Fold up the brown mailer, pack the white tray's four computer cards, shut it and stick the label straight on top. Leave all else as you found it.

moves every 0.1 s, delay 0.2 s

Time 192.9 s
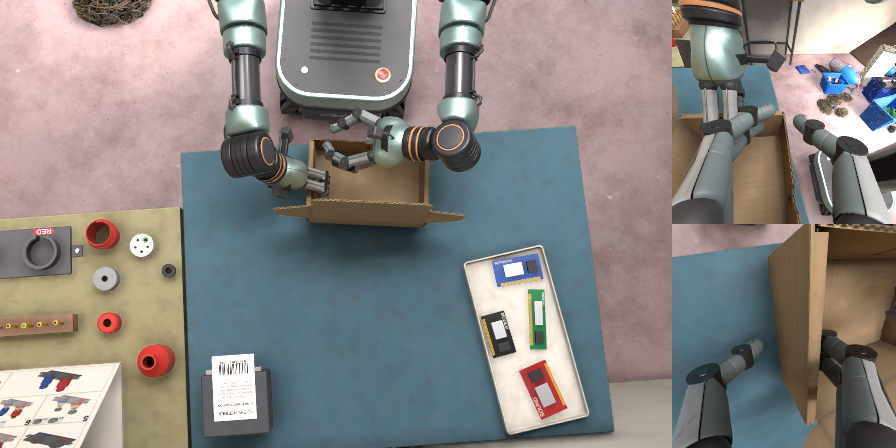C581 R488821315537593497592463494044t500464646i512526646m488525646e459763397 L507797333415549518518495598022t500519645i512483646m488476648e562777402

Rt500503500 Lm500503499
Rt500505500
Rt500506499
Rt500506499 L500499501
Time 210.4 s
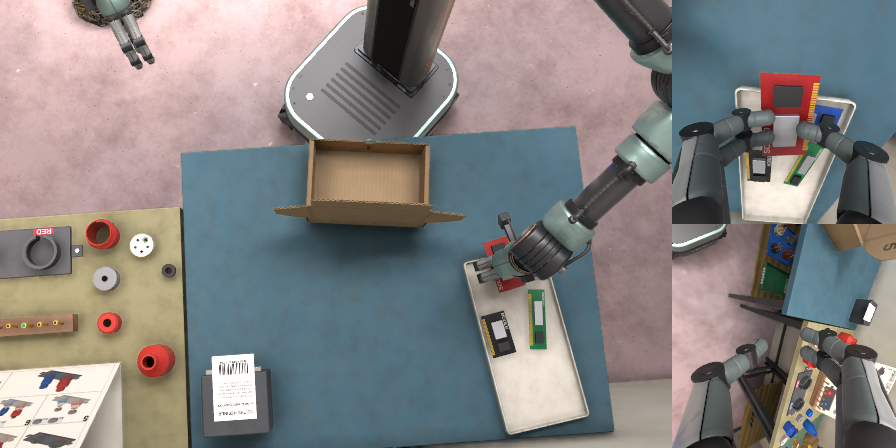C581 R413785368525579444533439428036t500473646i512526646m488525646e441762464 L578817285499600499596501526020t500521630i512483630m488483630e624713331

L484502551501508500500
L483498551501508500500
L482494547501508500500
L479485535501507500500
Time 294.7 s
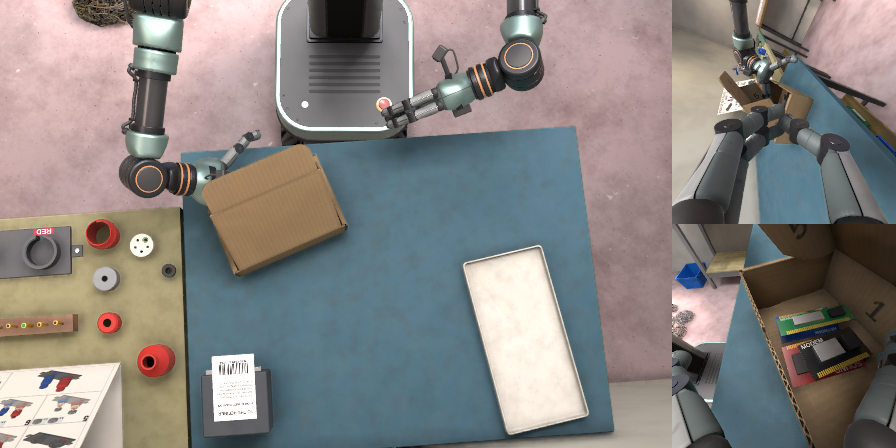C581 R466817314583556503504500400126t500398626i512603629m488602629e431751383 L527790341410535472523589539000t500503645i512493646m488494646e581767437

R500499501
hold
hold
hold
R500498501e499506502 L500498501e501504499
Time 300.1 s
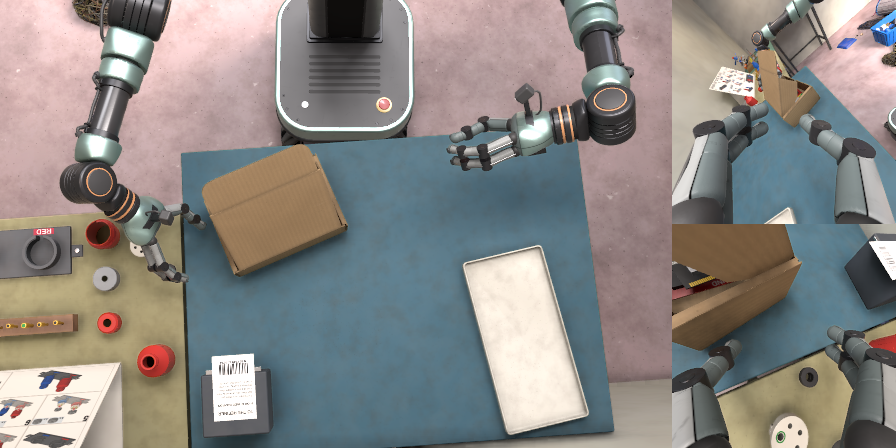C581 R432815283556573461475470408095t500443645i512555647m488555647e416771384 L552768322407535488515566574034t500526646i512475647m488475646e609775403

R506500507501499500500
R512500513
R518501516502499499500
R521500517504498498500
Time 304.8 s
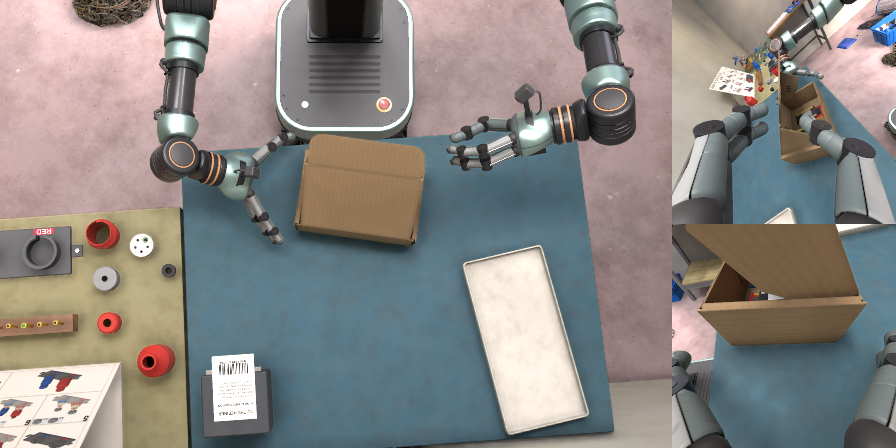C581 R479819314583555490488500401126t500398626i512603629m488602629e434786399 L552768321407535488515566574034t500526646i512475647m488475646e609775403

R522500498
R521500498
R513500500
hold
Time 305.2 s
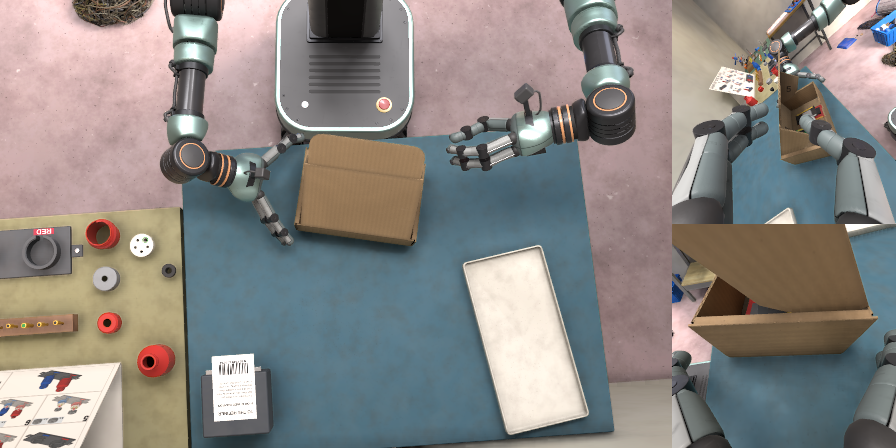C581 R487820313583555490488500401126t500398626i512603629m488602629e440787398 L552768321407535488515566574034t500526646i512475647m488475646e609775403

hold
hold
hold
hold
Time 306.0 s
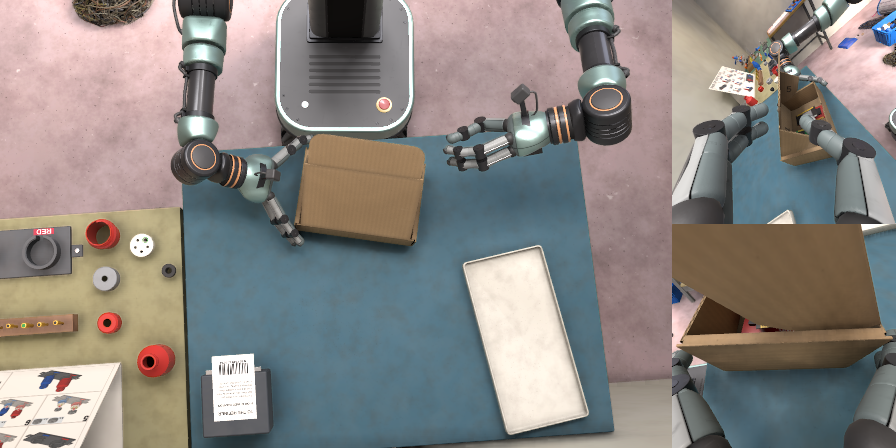C581 R488820312583555490488500401126t500402630i512597632m488597632e441787398 L546770321407534488514566574034t500526646i512475647m488475646e605778403

R498500500t500505504i500497501m500495503 L480506500
Rt500504504i500496502m500495504 L483506500
Rt500505504i500495503m500495503 L485505499
R499499501t500505504i500495503m500496503 L486504499
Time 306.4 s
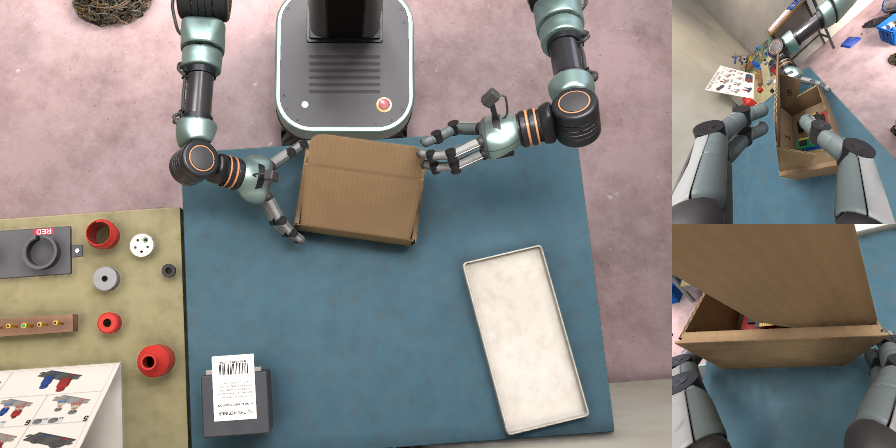C581 R487820312583555490488500401126t500407634i512594634m488592635e441786398 L538773321407534487514566574034t500526646i512475647m488475646e596782403

Rt500506505i500496503m500493505 L491502500
Rt500502502i500494504m500495504
Rt500500499i500495504m500494504
Rt500499499i500499500m500494504
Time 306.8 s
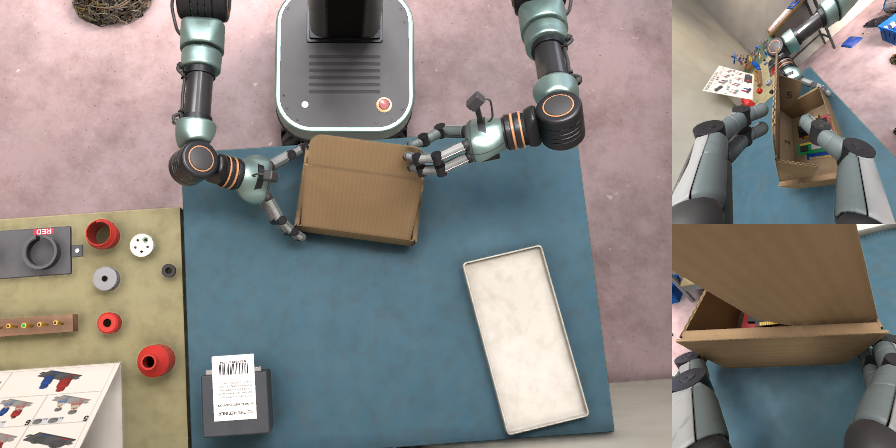C581 R487820312583555490488500401126t500412638i512589637m488585640e440786398 L535774320407534487514566574034t500526646i512475647m488475646e591784402

Rm500494504
Ri500501499m500497502
Rt500511506i500491505m500491504
Rt500523510i500482509m500482506 L499498502
Rt500532511i500475510m500473508
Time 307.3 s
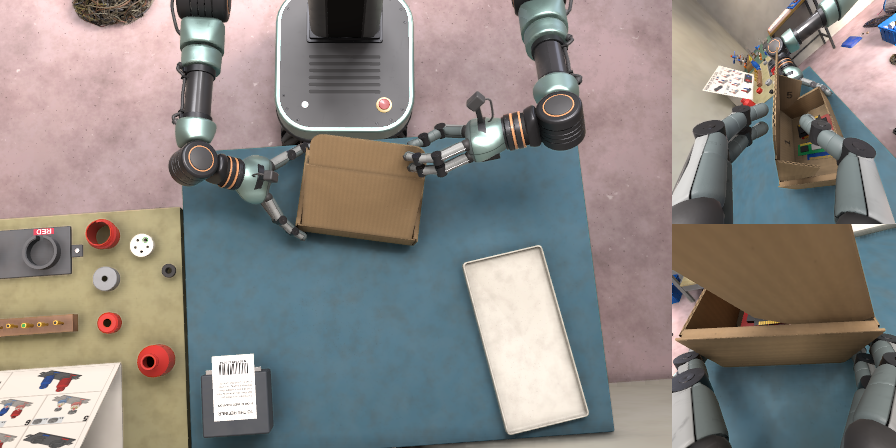C581 R487820312583555490488500401126t500411637i512588638m488582643e440786398 L535774320407534487514566574034t500526646i512475647m488475646e591784402

Ri500479508m500473508 L500499502
Rt500530510i500479508m500472508
Rm500471508
hold
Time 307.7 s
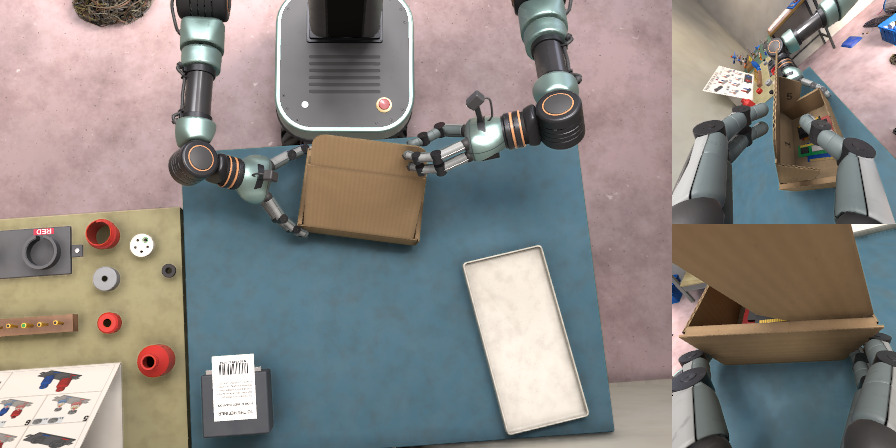C581 R487820312583555490488500401126t500416640i512581641m488579644e440786398 L535774321407534487514566574034t500526646i512475647m488475646e592784402

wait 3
L500498500501500500500t500495500i500506500m500504501
L501498499501499500500
L501498499501499500500t500494500i500506500m500505500
L501498499t500495500i500506500m500506500
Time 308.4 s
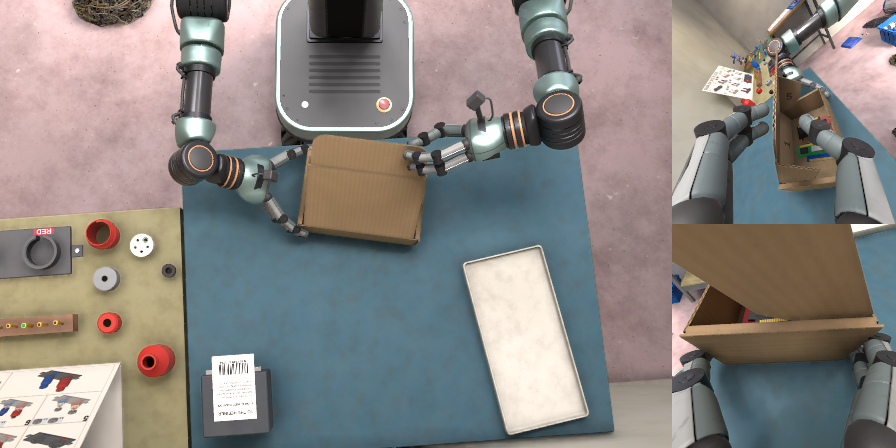C581 R487820312583555490488500401126t500416640i512581641m488579644e440786398 L535774320407535486513565575026t500522646i512480647m488478647e592784402

Ri500481507m500470508 L501498499501500500500t500495500i500506500m500506500
L501498499t500495500i500506500m500506500
L500498499501499500500t500495500i500506500m500506500
L500498499t500495500i500506500m500506500
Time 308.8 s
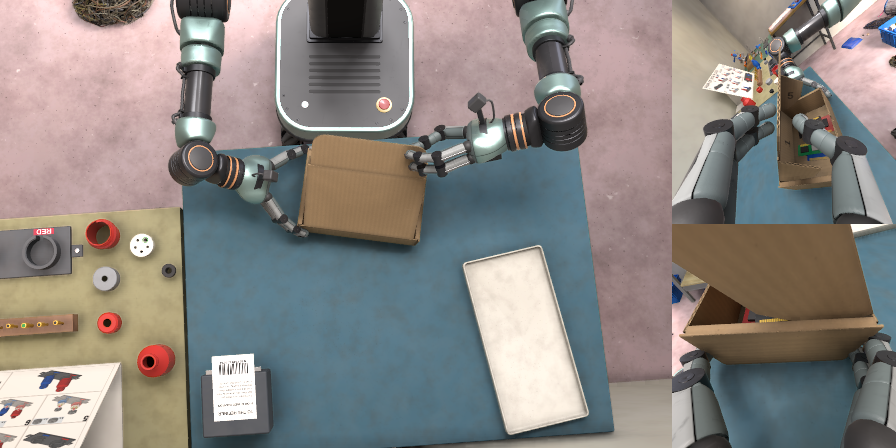C581 R487820312583555490488500401126t500416640i512581641m488579644e440786398 L535774319407535487513564576015t500517646i512485647m488484647e592783401

L500498500t500495500i500506500m500506500
Lt500495500i500501500m500506500
Lt500495500i500500499m500506499
Rt500529510i500482507m500469508 Lt500495500m500506499
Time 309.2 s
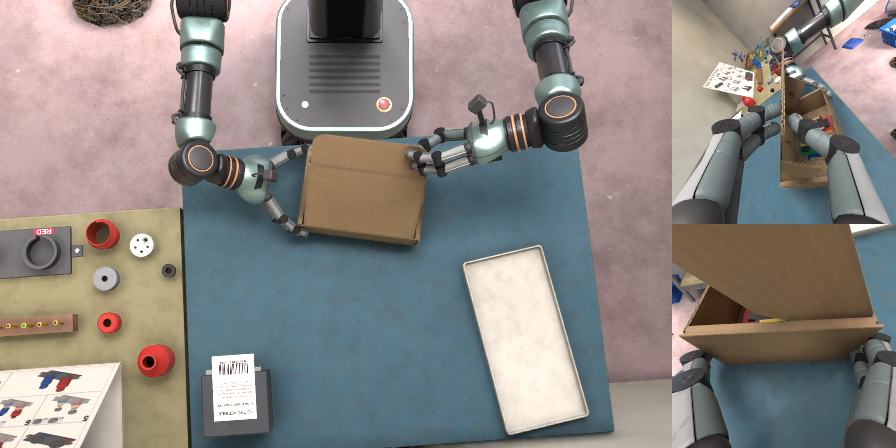C581 R487820312583555490488500401126t500416639i512581641m488579644e440786398 L535773319407535486512564576003t500510646i512490647m488491647e592783401

L500501502t500495498i500507498m500505498
L501508509493503499500t500486492i500514495m500512494
L501516517486505498500t500479486i500519491m500519489
L501520520483506497500t500477486i500519491m500520490
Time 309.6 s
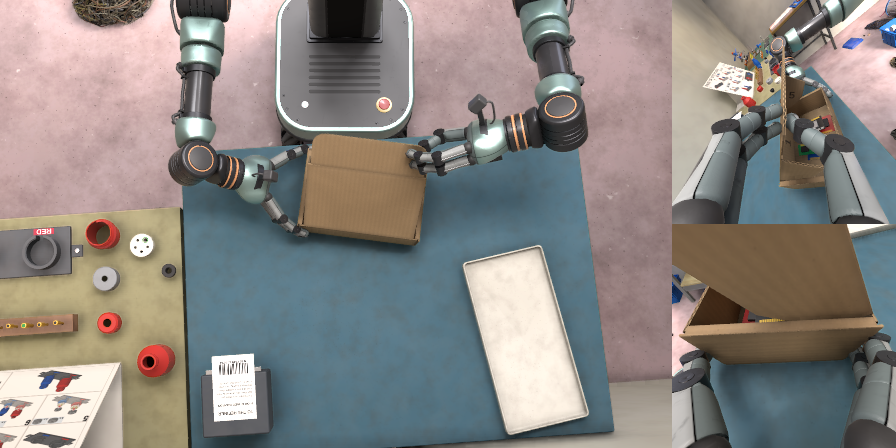C581 R487820312583555490488500401126t500415639i512581641m488579644e440786398 L535774320407535486514566574000t500508645i512492646m488492647e592784402

L501521519482507497500
L501521516482507497500
L501522515482507497500m500518491
Rm500468508 L501522513482507497500
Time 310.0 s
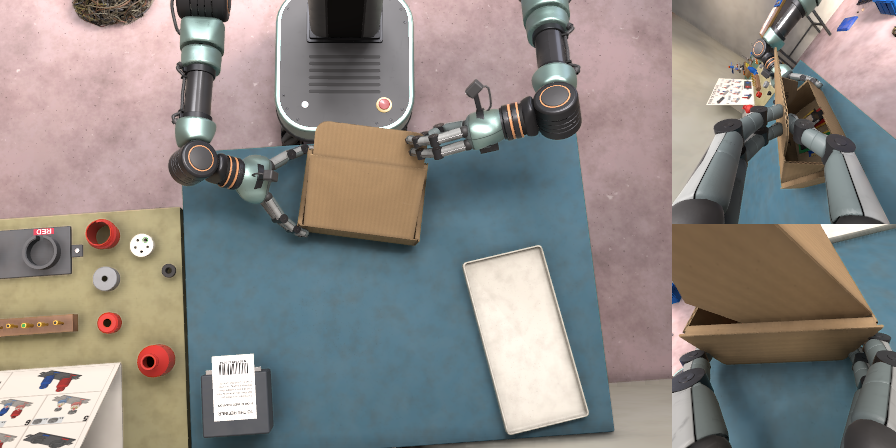C581 R487820312583555490488500401126t500415639i512581641m488579644e440786398 L536784328407535486524583550000t500508645i512493646m488494646e594786411

L500521511483507497500
L500520509482507497500
L500519507482507497500
L499518506482507497500i500519490m500516492
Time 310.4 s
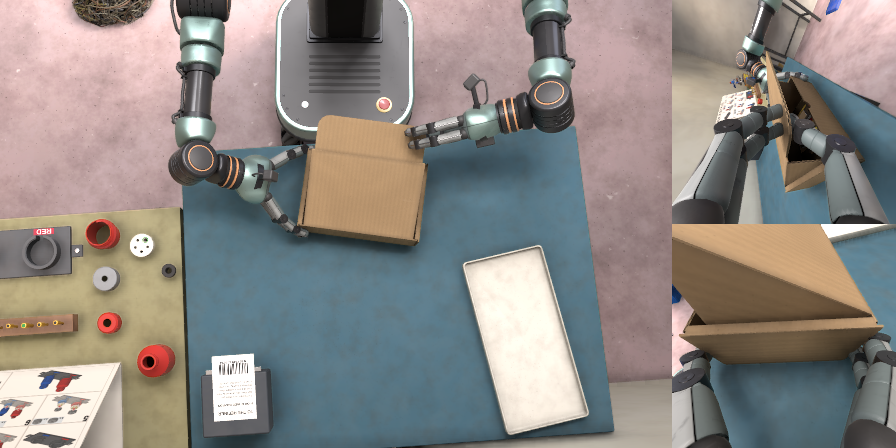C581 R487820312583555490488500401126t500415639i512581641m488579644e440786398 L537793332407535486531592526000t500508645i512492646m488495645e595787418

L499517505482507497500
Rt500528509i500483506m500467508 L499514503482507497500
L499509501482507497500i500521490m500514494
L498498496482507497500
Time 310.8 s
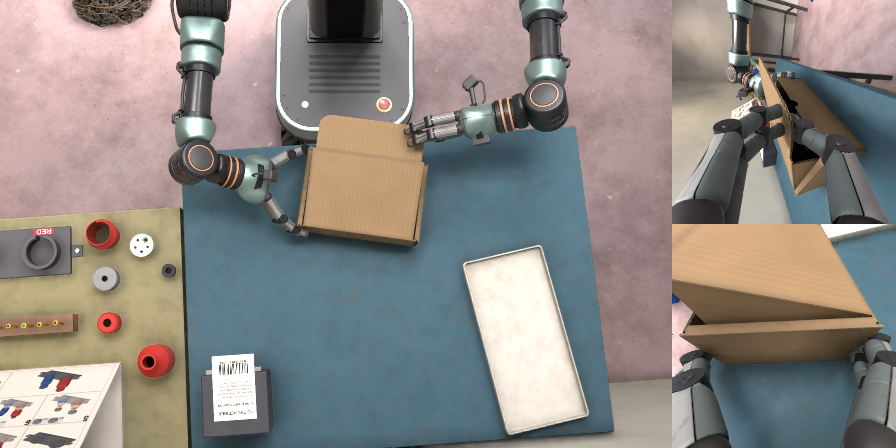C581 R487820312583555490488500401126t500415639i512581641m488579644e440786398 L537799334407535486535594503000t500508645i512492646m488495645e594788421

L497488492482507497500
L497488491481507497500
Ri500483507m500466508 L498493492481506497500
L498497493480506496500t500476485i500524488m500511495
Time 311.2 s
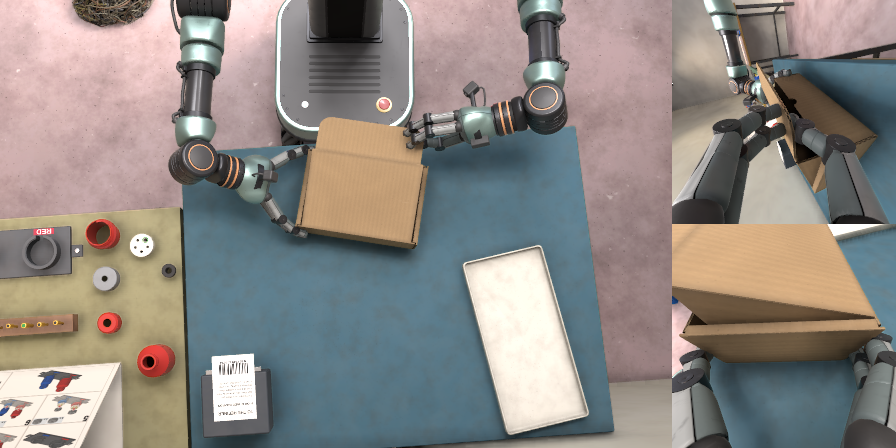C581 R487820312583555488486500401126t500416640i512582640m488579643e440787398 L536797331407535486537589473000t500509645i512490647m488497645e593788419

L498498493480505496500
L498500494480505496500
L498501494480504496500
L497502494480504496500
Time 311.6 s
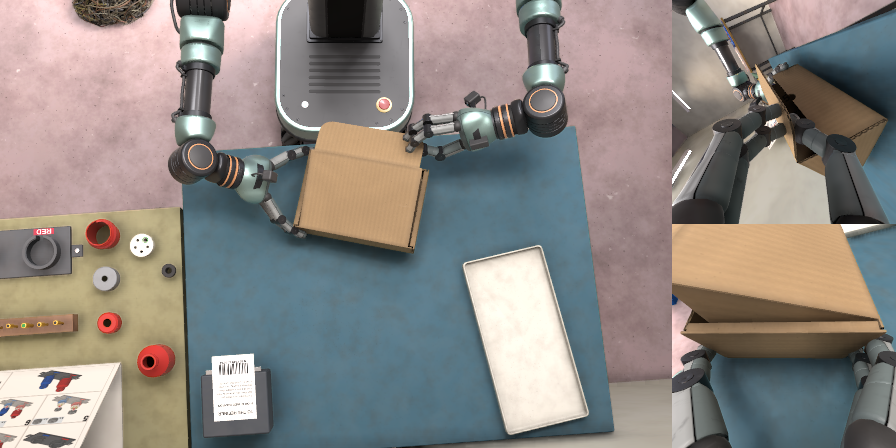C581 R486820312583555488485500401126t500417640i512582641m488579644e440787398 L536797329408534483538579452000t500509645i512490647m488497645e592788418

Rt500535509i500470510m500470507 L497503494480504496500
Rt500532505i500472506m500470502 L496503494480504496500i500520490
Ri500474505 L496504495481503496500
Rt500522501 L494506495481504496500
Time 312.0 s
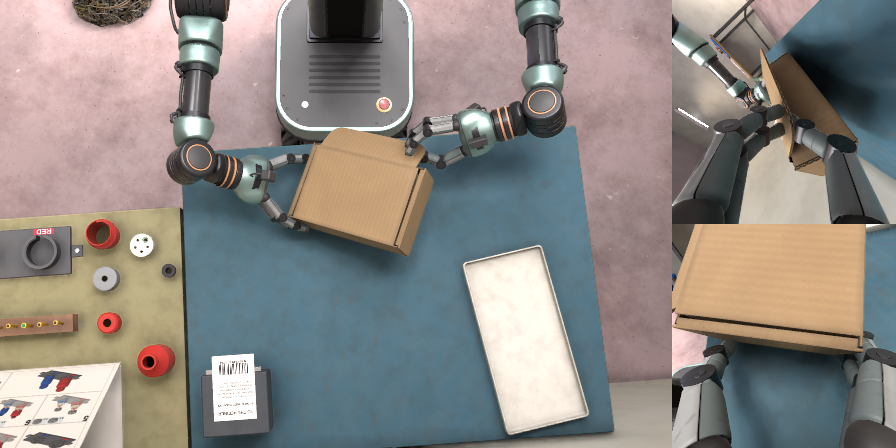C581 R485820312582556489488499401099t500446650i512564648m488560649e439786398 L537798327408534479538558428000t500509645i512493645m488495645e592788418

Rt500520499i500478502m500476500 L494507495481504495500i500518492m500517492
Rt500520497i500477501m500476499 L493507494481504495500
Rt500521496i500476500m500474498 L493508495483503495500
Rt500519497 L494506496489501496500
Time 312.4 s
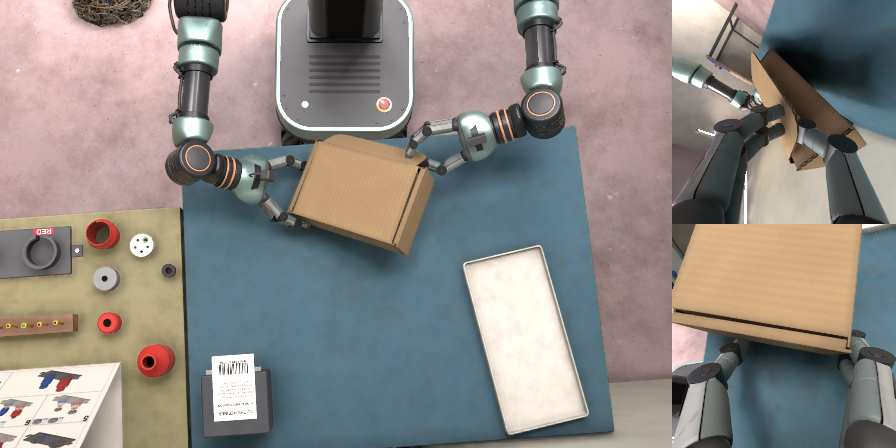C581 R485820312582556489488498401089t500452650i512560649m488556649e439786397 L537800325409533476536537414000t500511645i512493646m488494645e591789418

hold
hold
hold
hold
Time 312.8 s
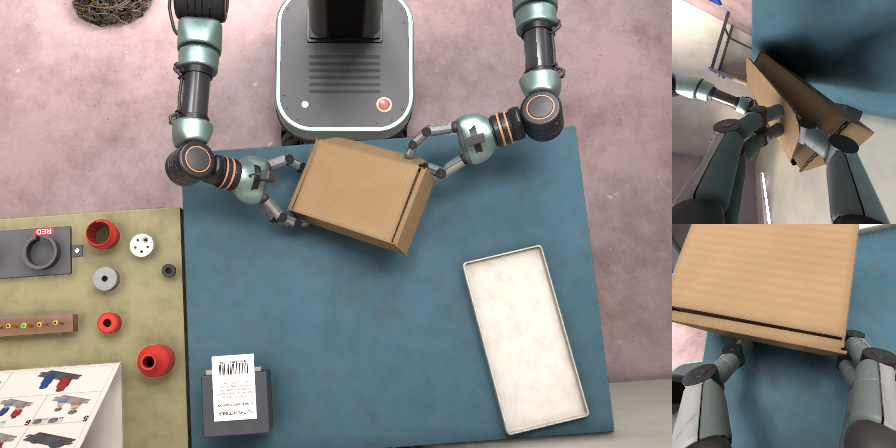C581 R485820312582556490489498401083t500455648i512557648m488554648e439786397 L537801325408532476533529410001t500511645i512493646m488494645e591789418

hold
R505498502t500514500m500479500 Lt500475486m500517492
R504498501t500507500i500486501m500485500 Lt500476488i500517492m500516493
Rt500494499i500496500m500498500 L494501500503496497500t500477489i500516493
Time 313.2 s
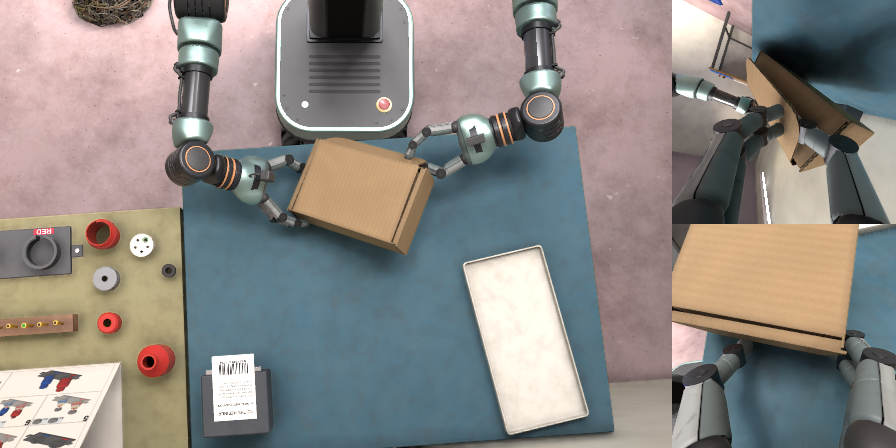C581 R485820312582556490489498401083t500455648i512557648m488553648e439786397 L537801325408532477533529410001t500511645i512493646m488494645e591789418

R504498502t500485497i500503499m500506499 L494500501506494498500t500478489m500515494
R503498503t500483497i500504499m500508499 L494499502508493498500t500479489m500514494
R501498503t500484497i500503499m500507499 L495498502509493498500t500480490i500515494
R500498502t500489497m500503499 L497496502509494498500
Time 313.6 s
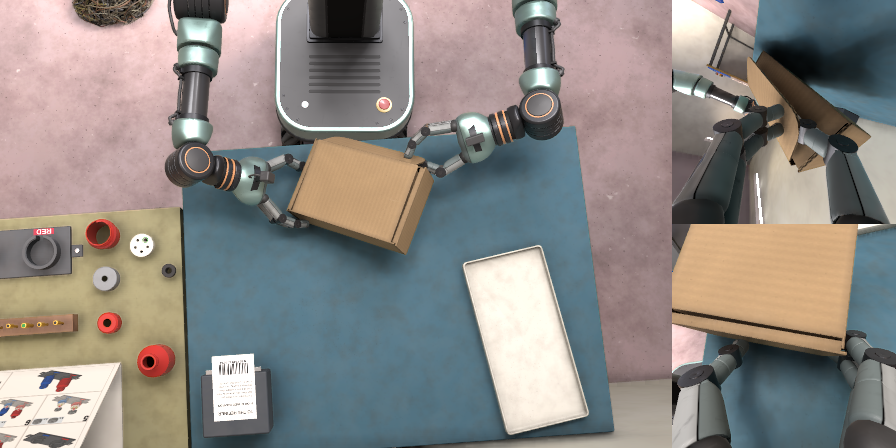C581 R485820312582556490488499401099t500444647i512562646m488559647e439786397 L536801326409534476537536414000t500510645i512492646m488493645e590789419

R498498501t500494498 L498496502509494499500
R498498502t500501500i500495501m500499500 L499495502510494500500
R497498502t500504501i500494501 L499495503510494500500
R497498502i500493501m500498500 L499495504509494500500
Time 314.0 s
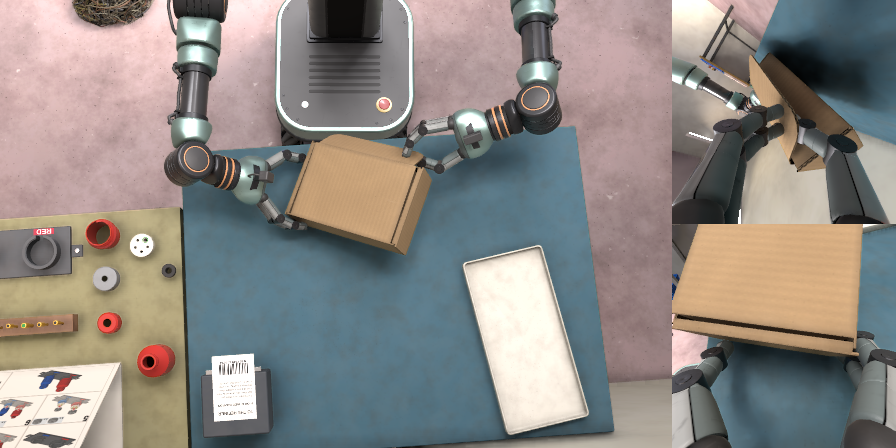C581 R485820312583555490488500401111t500435644i512565645m488563646e439786397 L536799327411538475542549424000t500510646i512493646m488494645e590789420

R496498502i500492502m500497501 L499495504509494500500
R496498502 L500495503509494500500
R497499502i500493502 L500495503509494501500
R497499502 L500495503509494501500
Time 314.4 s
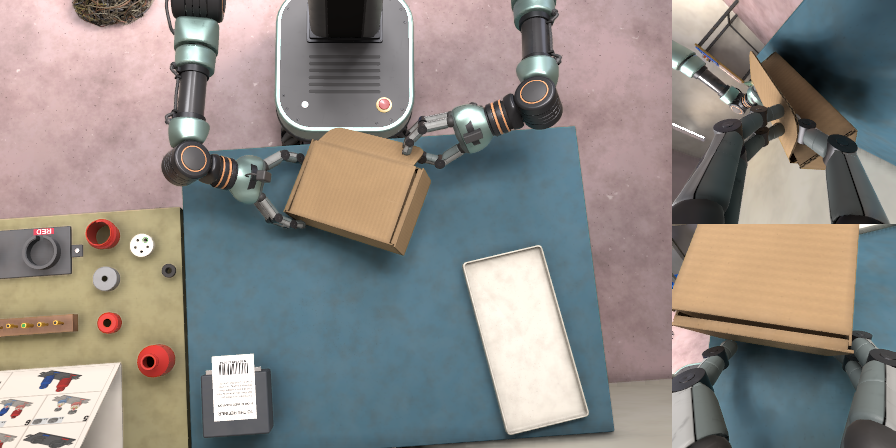C581 R483820312583555490488500401106t500438645i512562646m488561646e438786398 L536798328412541475546558433000t500510646i512493646m488494645e591789421

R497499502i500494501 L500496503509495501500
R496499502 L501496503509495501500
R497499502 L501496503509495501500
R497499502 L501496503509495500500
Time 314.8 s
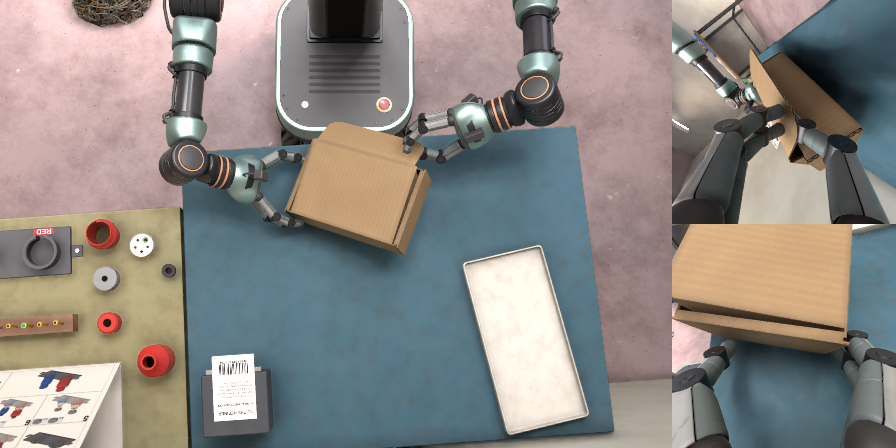C581 R482820312583555490488500401104t500439645i512559647m488560647e437786398 L536797329413543476548569446000t500510646i512493646m488494645e592789421

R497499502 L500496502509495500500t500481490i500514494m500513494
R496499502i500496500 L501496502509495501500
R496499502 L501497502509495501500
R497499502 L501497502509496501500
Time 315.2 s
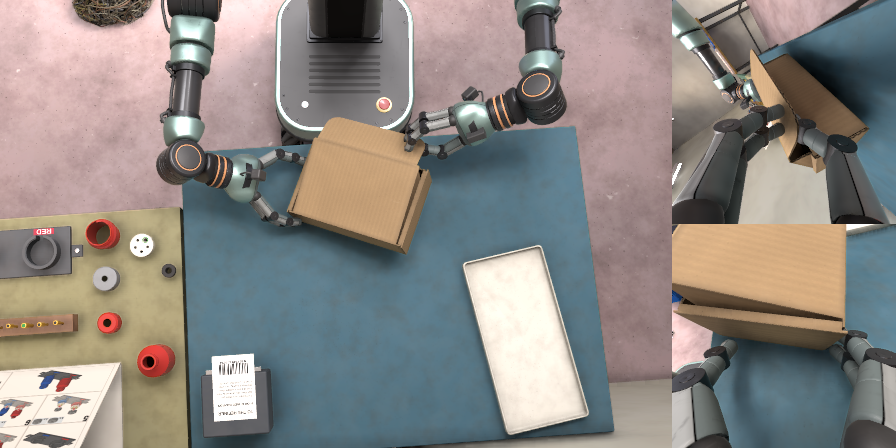C581 R481820313583555490488500401104t500439645i512559647m488560647e436786398 L536795330413544478549576457000t500510646i512493646m488494645e592788420

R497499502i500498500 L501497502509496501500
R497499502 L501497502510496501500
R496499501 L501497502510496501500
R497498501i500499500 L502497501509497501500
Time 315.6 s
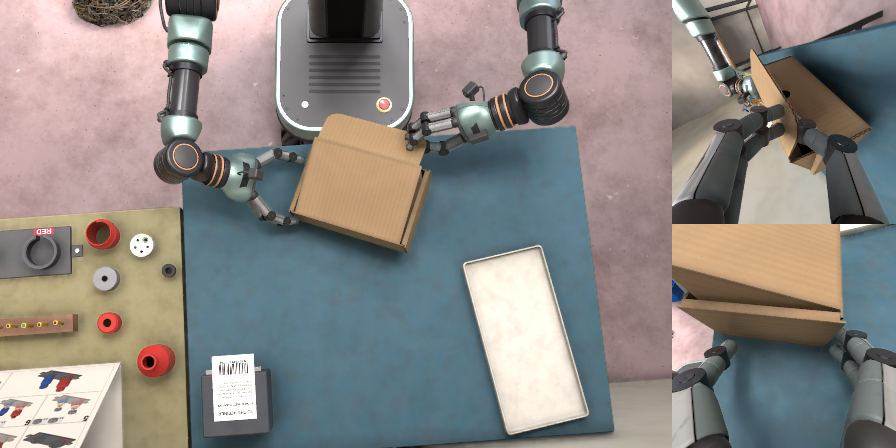C581 R480820313583555490488500401103t500439645i512558647m488560647e435786398 L537795330413545480549582470000t500510646i512493646m488494645e593788419

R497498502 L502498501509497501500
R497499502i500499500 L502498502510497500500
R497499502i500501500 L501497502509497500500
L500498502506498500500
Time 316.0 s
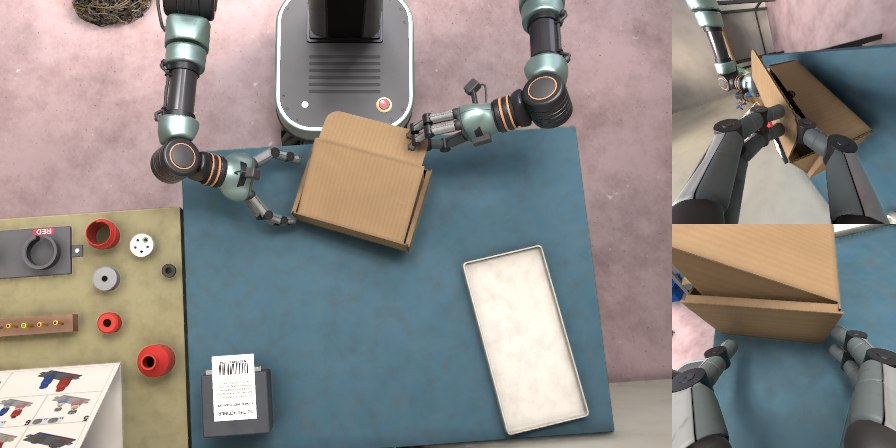C581 R479820313583555490488500401103t500439645i512558647m488560647e434786399 L538794331413546484548587486000t500510646i512493646m488494645e594787417

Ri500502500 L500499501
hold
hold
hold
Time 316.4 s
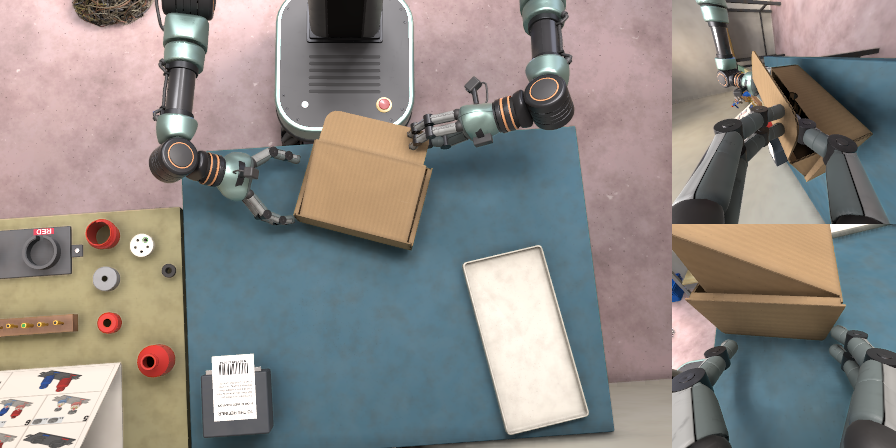C581 R478819313583555490488500401104t500439645i512560647m488560647e434786399 L538793331412546485547587490000t500510646i512493646m488495645e594787417

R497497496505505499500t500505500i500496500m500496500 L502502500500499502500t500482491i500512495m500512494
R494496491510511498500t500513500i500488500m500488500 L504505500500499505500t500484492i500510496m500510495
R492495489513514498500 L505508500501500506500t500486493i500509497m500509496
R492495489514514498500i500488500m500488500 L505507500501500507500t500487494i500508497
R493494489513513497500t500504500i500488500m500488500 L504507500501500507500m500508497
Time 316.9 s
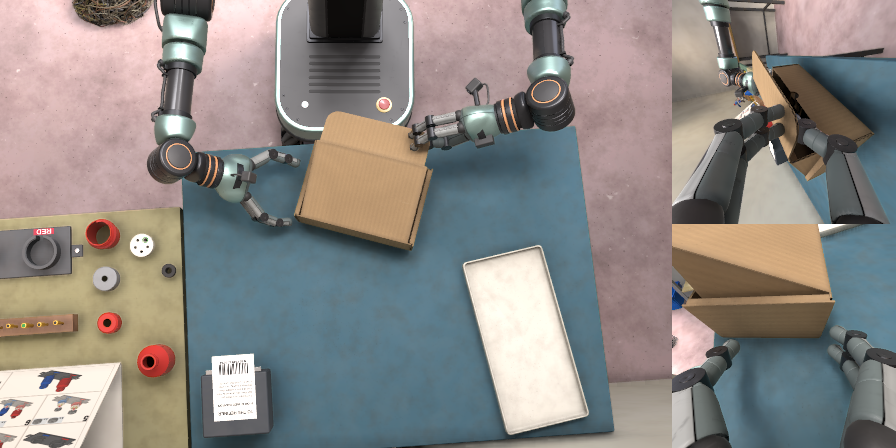C581 R476818310582555487476512404085t500449645i512551647m488551647e433785398 L539795331410540485542590490000t500510646i512493646m488495645e595787418

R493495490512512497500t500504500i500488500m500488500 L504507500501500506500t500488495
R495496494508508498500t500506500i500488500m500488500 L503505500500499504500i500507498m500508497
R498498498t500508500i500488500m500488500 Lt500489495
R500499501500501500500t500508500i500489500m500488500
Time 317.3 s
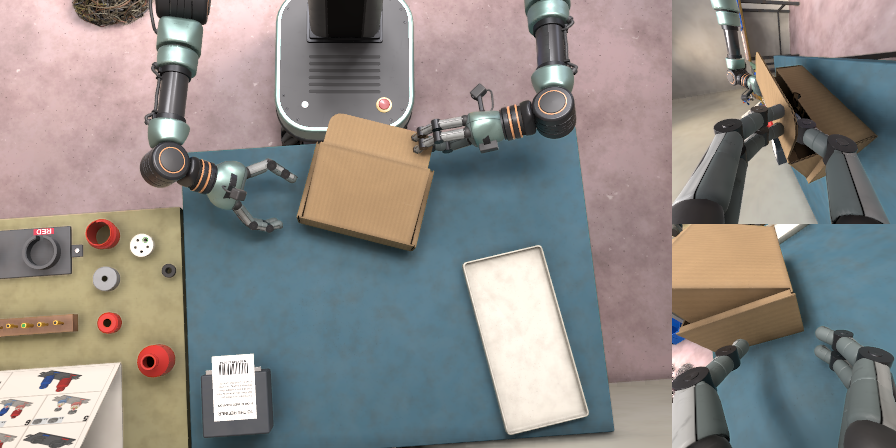C581 R474817306582555483463528411069t500453645i512539647m488539647e431784396 L540798330407533486534594492000t500510646i512493646m488494646e596787418

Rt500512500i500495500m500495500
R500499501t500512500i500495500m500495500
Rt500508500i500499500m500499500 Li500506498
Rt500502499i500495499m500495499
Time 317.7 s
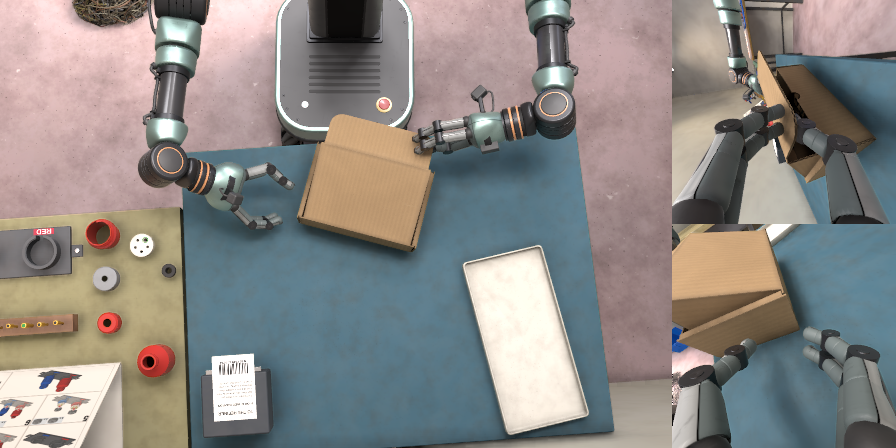C581 R474817306582555482461529412047t500464645i512528647m488528647e431784396 L541798330406532485533594491000t500510646i512493646m488494646e596787419

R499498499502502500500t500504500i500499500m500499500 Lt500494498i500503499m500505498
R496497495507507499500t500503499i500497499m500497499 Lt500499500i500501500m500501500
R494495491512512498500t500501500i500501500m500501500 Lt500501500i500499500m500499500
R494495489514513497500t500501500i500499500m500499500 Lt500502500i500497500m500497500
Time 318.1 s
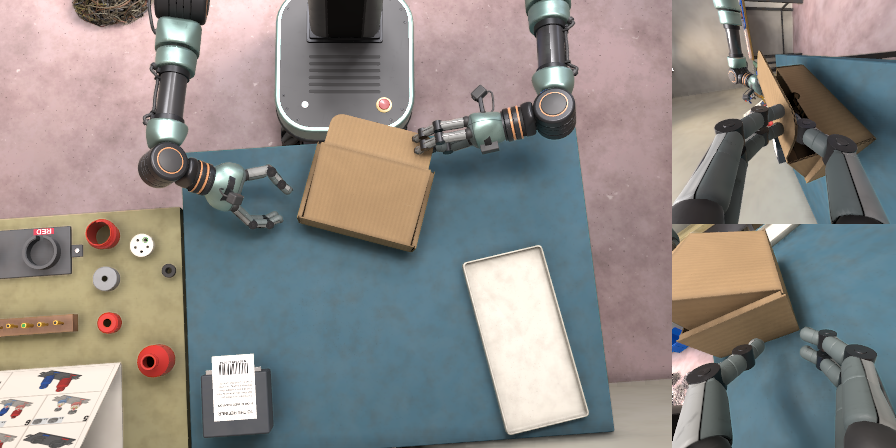C581 R473816305581555481458532415037t500472645i512525646m488525646e431784395 L541798330406532485533594491001t500511646i512493646m488493646e596787418

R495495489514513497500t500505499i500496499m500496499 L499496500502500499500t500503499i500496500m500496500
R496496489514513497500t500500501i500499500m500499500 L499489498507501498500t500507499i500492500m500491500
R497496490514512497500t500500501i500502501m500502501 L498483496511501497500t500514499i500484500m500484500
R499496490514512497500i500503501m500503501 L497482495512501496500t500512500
